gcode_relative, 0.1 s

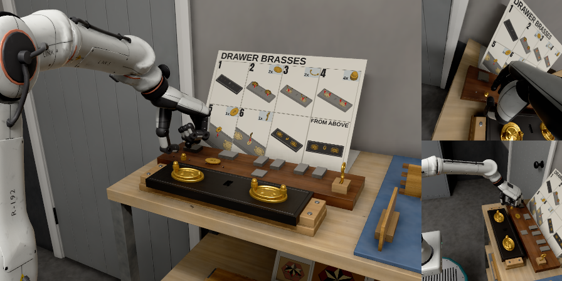R 656 108 54, 0 0 -100, 94 -35 0, 8, tips 24 45 155, 25 88 156, 9 62 105, -14 57 94, -30 55 85. Base. Camera -158 -458 471, 80 47 -37, 50 -87 -3

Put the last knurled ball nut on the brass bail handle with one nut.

G91 G1 X1.3 Y0.4 Z-8.0 A0.0 B0.0 C0.0 S8.3
